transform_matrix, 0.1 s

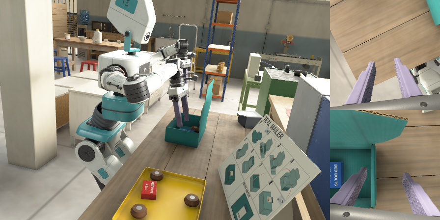R 404 -212 135, 27 -5 -96, -24 -97 -2, 74. L 332 289 182, 16 -6 -99, -35 -94 0, 40. Base. Camera 512 -1401 579, -16 94 -32, 98 20 9
right matrix: 0.933 -0.244 0.266 0.404 -0.239 -0.970 -0.051 -0.212 0.270 -0.016 -0.963 0.135; gripper: 0.074
left matrix: 0.925 -0.348 0.156 0.332 -0.342 -0.938 -0.061 0.289 0.167 0.003 -0.986 0.182; gripper: 0.040
base: 0.000 0.000 0.000

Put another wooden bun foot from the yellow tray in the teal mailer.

right matrix: 0.936 -0.286 0.207 0.390 -0.279 -0.958 -0.065 -0.277 0.217 0.003 -0.976 0.134
left matrix: 0.925 -0.347 0.156 0.332 -0.342 -0.938 -0.059 0.289 0.167 0.001 -0.986 0.182
